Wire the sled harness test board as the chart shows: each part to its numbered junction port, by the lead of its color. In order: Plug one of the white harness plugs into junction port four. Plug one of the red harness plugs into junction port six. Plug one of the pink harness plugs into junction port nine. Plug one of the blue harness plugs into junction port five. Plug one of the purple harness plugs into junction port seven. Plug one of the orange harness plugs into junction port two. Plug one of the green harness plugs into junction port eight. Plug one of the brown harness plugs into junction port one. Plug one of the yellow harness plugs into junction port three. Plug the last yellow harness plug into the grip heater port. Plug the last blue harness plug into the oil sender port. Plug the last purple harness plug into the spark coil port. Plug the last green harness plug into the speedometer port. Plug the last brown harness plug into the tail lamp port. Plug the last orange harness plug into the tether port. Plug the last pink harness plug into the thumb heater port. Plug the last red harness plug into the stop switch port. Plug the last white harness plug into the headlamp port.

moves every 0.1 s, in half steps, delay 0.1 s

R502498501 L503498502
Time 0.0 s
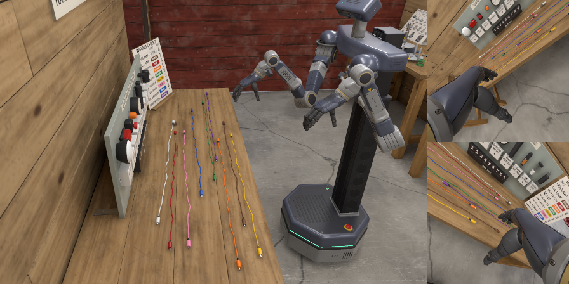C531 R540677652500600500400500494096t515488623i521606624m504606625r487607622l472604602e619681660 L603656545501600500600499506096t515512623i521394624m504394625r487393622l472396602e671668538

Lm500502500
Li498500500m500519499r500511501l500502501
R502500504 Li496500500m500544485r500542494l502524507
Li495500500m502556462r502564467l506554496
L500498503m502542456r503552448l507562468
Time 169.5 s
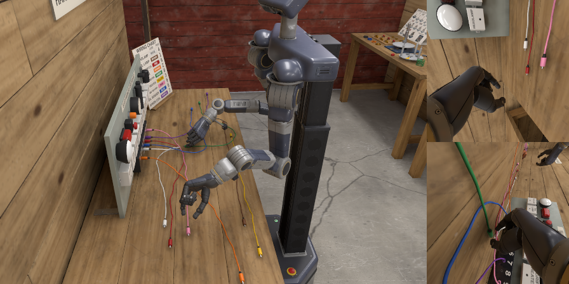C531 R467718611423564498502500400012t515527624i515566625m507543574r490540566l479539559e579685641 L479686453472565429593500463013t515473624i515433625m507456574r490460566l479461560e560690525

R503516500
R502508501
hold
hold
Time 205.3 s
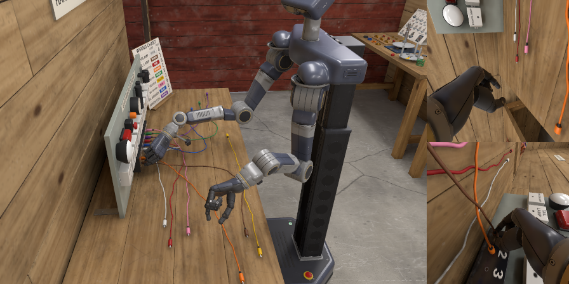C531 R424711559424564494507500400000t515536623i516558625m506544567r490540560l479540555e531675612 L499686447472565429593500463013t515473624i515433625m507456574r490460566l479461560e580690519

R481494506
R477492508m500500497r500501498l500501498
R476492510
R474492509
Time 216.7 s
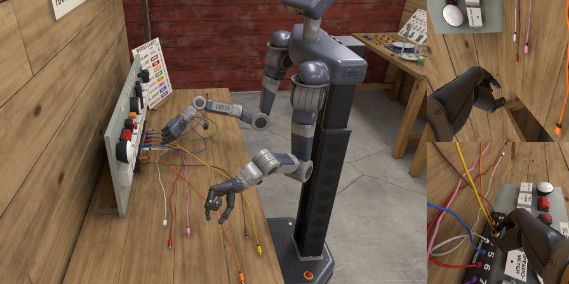C531 R436700582423564504494500400002t515534624i517557626m507545563r489543556l478542551e546683610 L499686447472565429593500463013t515473624i515433625m507456574r490460566l479461560e580690519

R457514482500480500500
R471510489500490500500
R486506495500496500500t503515495i502485494
R497502498t502510497i501490496
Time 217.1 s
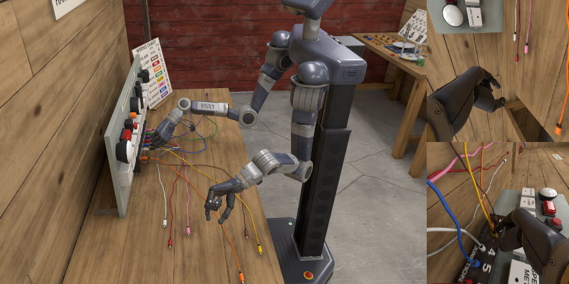C531 R427703578424564495507500400002t515534624i517557626m507545563r489543556l478542551e537678610 L499686447472565429593500463013t515473624i515433625m507456574r490460566l479461560e580690519

Rt502507498i500493498
R502500501
R502500501
Rt500507498m500499501l501499501
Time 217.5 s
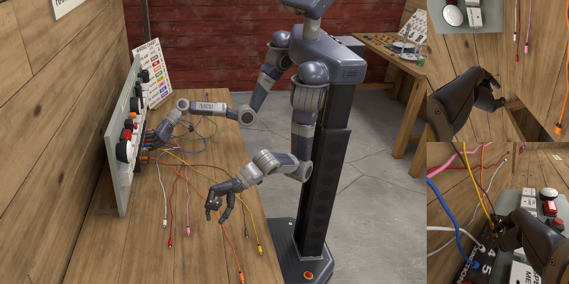C531 R427703578424564495507500400003t517534624i516558626m507545563r489543556l478542551e536678610 L499686447472565429593500463013t515473624i515433625m507456574r490460566l479461560e580690519

hold
hold
hold
R497510500501494498500
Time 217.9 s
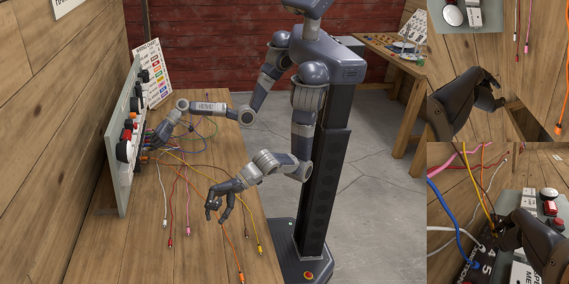C531 R427703578424564495507500400002t516534624i516558626m507544564r489543556l478541552e536678610 L499686447472565429593500463013t515473624i515433625m507456574r490460566l479461560e580690519

R494520501500490497500
R492524501500492497500
R492522501501492496500
R493514500
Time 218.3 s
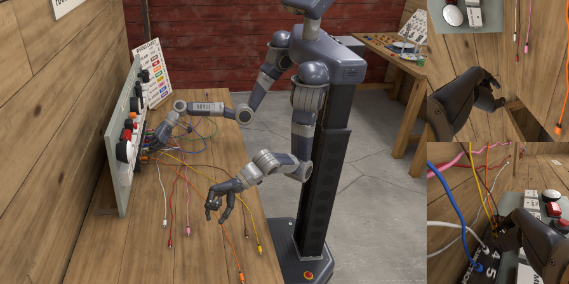C531 R425708577425566491513500401002t516534624i516558626m507544564r489543556l478541552e532676610 L499686447472565429593500463013t515473624i515433625m507456574r490460566l479461560e580690519

R492504501
R494500501
R497498500
R497498500
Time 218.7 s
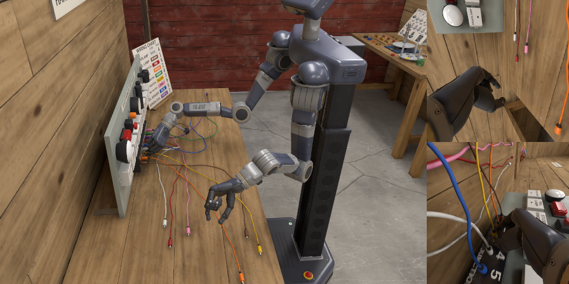C531 R423709577426567490514500401002t516534624i516558626m507544564r489543556l478541552e530674610 L499686447472565429593500463013t515473624i515433625m507456574r490460566l479461560e580690519

R497498500
R496498502
R495498504
R492496504t499506498i502491497
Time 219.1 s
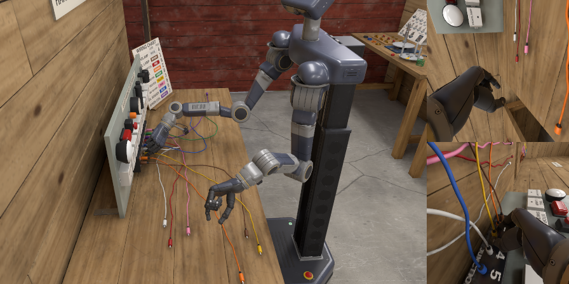C531 R422710577426567490515501401002t516534624i516558626m507544564r489543556l478541552e529674610 L499686447472565429593500463013t515473624i515433625m507456574r490460566l479461560e580690519

R490496503t499508498i502489497
R490496503t499509497i502488496m500501499l500501500
R492498504t499511496i502487495l500501499
Rt499513496i502485494
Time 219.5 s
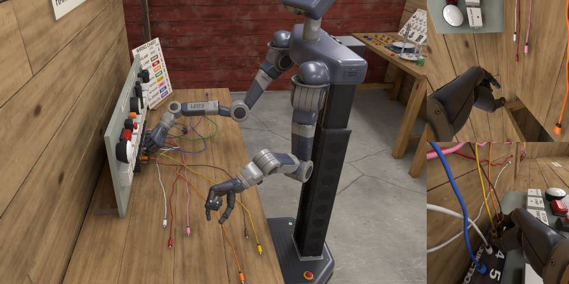C531 R421709577427567489515500401002t517534624i516558626m507545563r489543556l478542552e528673611 L499686447472565429593500463013t515473624i515433625m507456574r490460566l479461560e580690519

Rt499515495i502484494
Ri502484494
hold
hold
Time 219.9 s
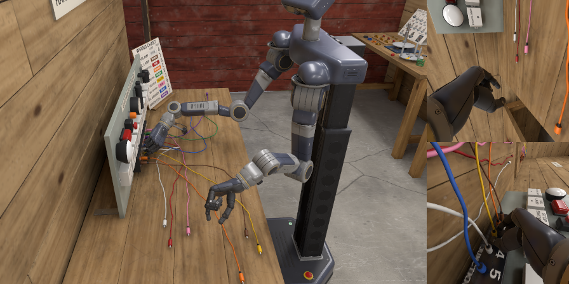C531 R421709577427567489515500401002t517534624i516557626m507545563r489543556l478542551e528673611 L499686447472565429593500463013t515473624i515433625m507456574r490460566l479461560e580690519

R498498503
R502498501t499511497i502487496
Rt500504499i501496499
Rt500499500i500501500
R500498503t501498500i500502500
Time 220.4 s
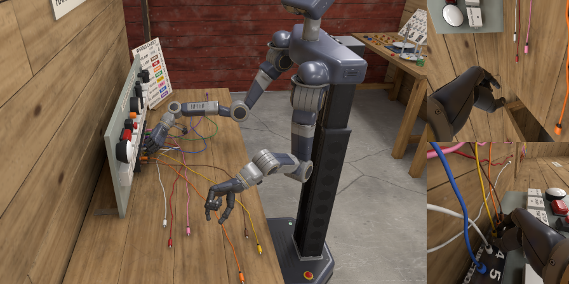C531 R421709577426567490515501401003t516534624i516558626m507545563r489543556l478542551e528673610 L499686447472565429593500463013t515473624i515433625m507456574r490460566l479461560e580690519

Rt500497500i499503500
hold
hold
Rt500501500
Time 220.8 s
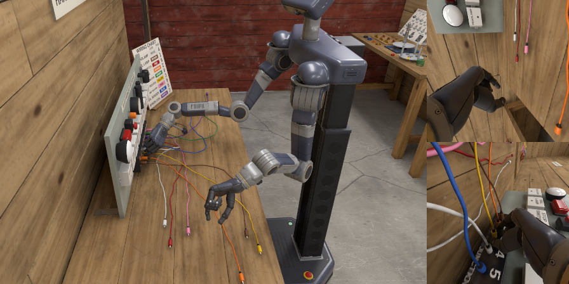C531 R421709577426567490514501401007t517531624i515561626m507545563r489543556l478542551e528673611 L499686447472565429593500463013t515473624i515433625m507456574r490460566l479461560e580690519

Rt499501500i500502499m500498503r500498503l501498502
Rt499500500m500499503r501497504l500499503
Rm499499507r500498507l501498506
Rm499500504r500500504l500499503
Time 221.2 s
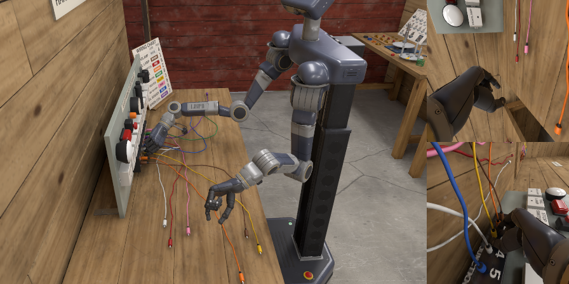C531 R421709577426567490514501401007t516531624i515562625m507544566r490540559l478541553e528673610 L499686447472565429593500463013t515473624i515433625m507456574r490460566l479461560e580690519

Rr500500503l500500502
Rm500499504r500500502l500500502
Rr500500502
Rr500500502
Rm500501502r500500502l501500501
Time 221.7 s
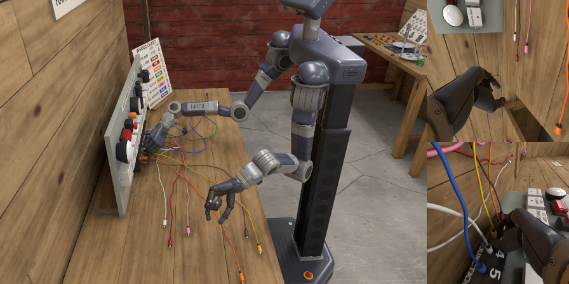C531 R421709577426567490514501401007t516531624i515563625m506542572r490540565l478540558e528673611 L499686447472565429593500463013t515473624i515433625m507456574r490460566l479461560e580690519

R504500501499502502500l501500501
R510504500499508504500
R514506500498514506500l500499501
R512504501498510506500m500500501
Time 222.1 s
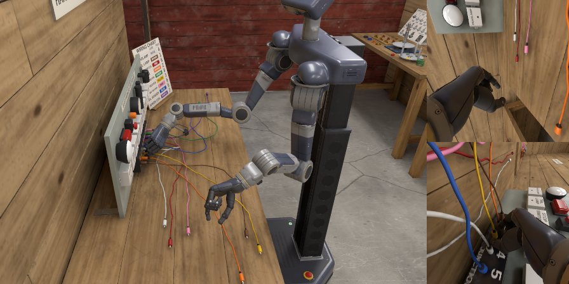C531 R423710577424565493509500400008t516531624i515563625m506543574r490540566l479539559e533676610 L499686447472565429593500463013t515473624i515433625m507456574r490460566l479461560e580690519

hold
hold
Rt499503500i500497500
Rt499504500i500496500
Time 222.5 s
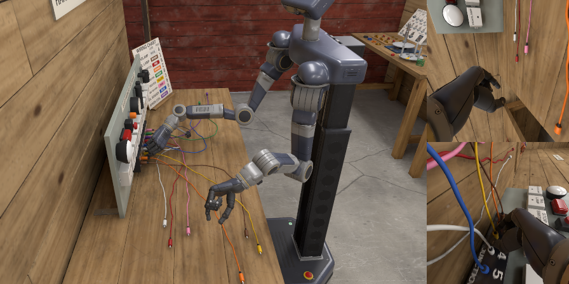C531 R423711577423564494507500400007t516531624i515563625m506543574r490540566l478539559e534677610 L499686447472565429593500463013t515473624i515433625m507456574r490460566l479461560e580690519

hold
Rt500504500i500496500
Rt501505498i501495498
Rt502518493i503482493m500500497r500500498l501501498
Rt504529487i506472486r500500497
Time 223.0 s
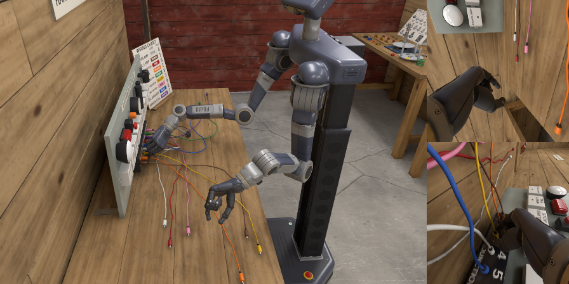C531 R423710577423564494507500400002t515534624i516560625m506543574r490540566l478539559e534677610 L499686447472565429593500463013t515473624i515433625m507456574r490460566l479461560e580690519

Rt504532485i506469484m500500497l501501497
Rm500500497r500500497
R500496503m500500497r500500497l500500498
R498496503m500500497l500500498
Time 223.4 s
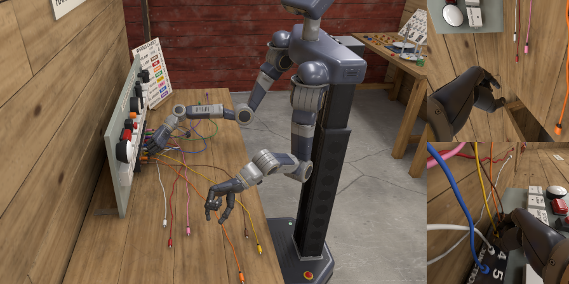C531 R423711577423564494507500400000t515536624i516558625m506544570r490540563l479540556e534677610 L499686447472565429593500463013t515473624i515433625m507456574r490460566l479461560e580690519

R495496504m500500497r500500497l500500498
R489496505
R485496507m500500497r500501497l500501498
R483494507
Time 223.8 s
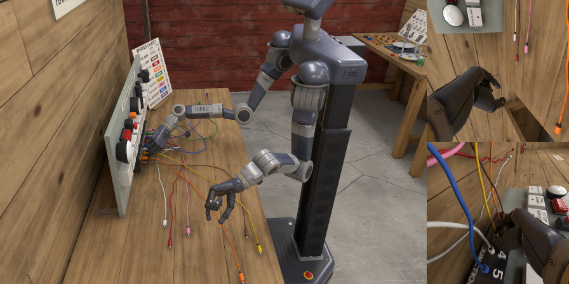C531 R422711578424564494508500400000t516536623i517558625m507544567r490540560l479540554e532676610 L499686447472565429593500463013t515473624i515433625m507456574r490460566l479461560e580690519

R480494508m500500497r500501498l500501498
R476494510
R476492510m500501498r500501498l500501498
R481494509
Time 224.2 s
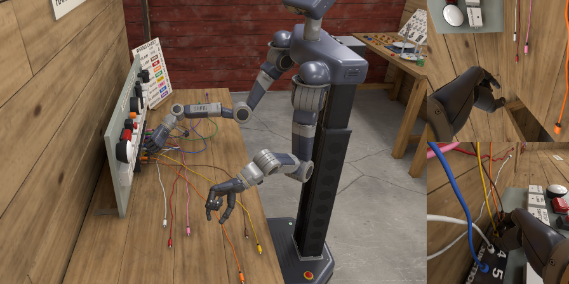C531 R421710578424565493509500400000t517537623i517559625m507544564r490541557l478541552e530674610 L499686447472565429593500463013t515473624i515433625m507456574r490460566l479461560e580690519

R481494509
Rr499501499
hold
hold
R492496504
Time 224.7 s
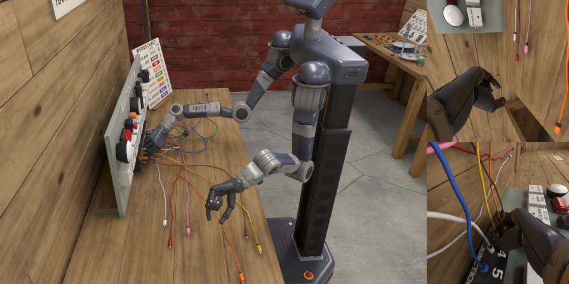C531 R421710578424565493509500400000t517537623i517559625m507545563r490542556l478542551e530674610 L499686447472565429593500463013t515473624i515433625m507456574r490460566l479461560e580690519

R502498501t502523490i504476489
R502498501t501508497i501491497
Rt501500500i501501500
Rt501499500i501502500
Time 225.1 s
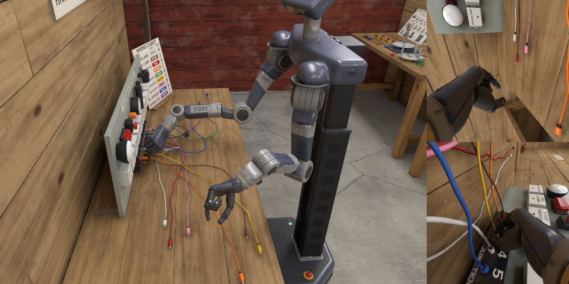C531 R421711577423564494508500400001t516535623i516559625m507545563r489542556l478542550e532675610 L498686447472565429593500463013t515473624i515433625m507456574r490460566l479461560e580690519

Rt501498500i500503500
Ri500502500
Rt500498500
Rt500499500
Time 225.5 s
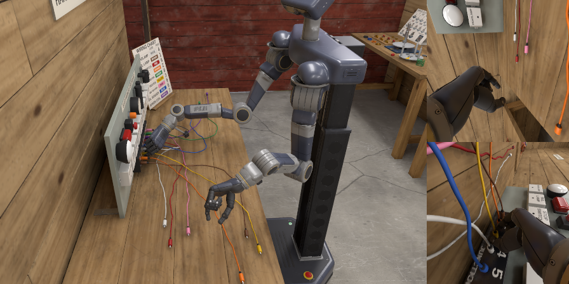C531 R420710578423564494507500400005t517533623i517562625m507545563r489542556l478542550e531675610 L499686447472565429593500463013t515473624i515433625m507456574r490460566l479461560e580690519

R503496502t499497500i499501500m500499505r500500503l501498504
R510480502m500500506r500499503l500499503
R518464503t499496501i499502500m500500506r500498507l501498506
R516470502i499502500m500498504r500499504l500499503
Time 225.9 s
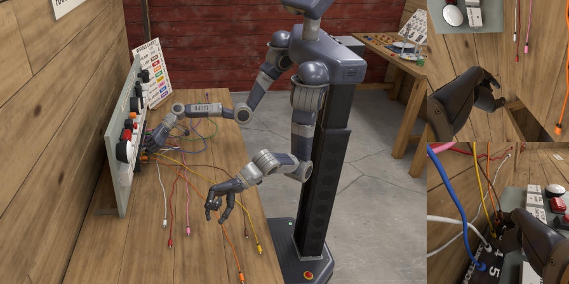C531 R422706578423564494507500400009t516530624i516564625m507544569r490541559l478540554e533676610 L499686447472565429593500463013t515473624i515433625m507456574r490460566l479461560e580690519

R507484500m500499504l500500502
Rt499499500m500499503r500500502l500500502
R502498501t499500500
Rm499501502r500500502
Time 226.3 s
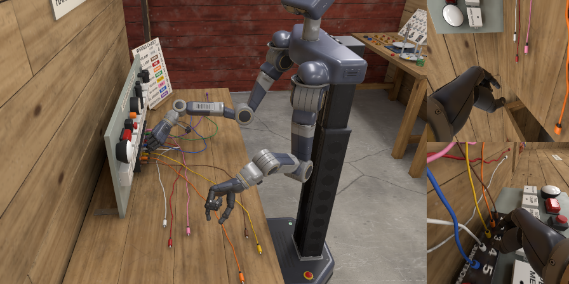C531 R423705578423564494507500400011t515528624i515565625m507543573r490541563l478540558e534677610 L499686447472565429593500463013t515473624i515433625m507456574r490460566l479461560e580690519

Rr500500502l501500502
R506494502500502500500t500499500i500501500
R529478504500508500500m500500501r500500502e529514491
R555460509500516500500
R566454524500522500500
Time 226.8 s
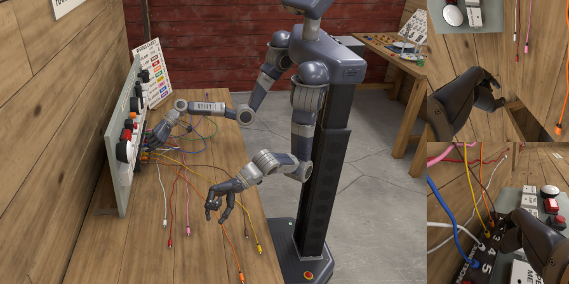C531 R427701578423564498503500400013t515527624i515566625m506543574r490541566l479540559e540680609 L498686447472565429593500463013t515473624i515433625m507456574r490460566l479461560e580690519

R566458542500524500500r500499500
R556472566500526500500
R547484587498526499500
R542490596498526499500
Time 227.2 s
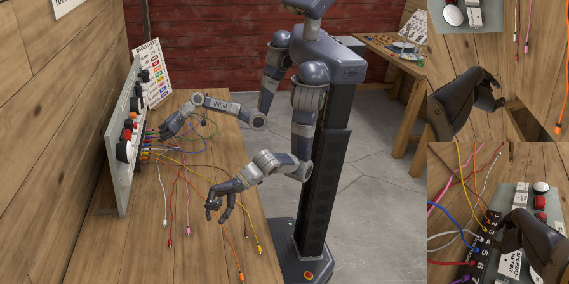C531 R441694590424564512485500401013t515527624i515567625m506543574r490540566l479540559e553686613 L499686447472565429593500463013t515473624i515433625m507456574r490460566l479461560e580690519

R543492599500526500500
R544492597500526500500
R542492596500526500500
R541492598500526500500
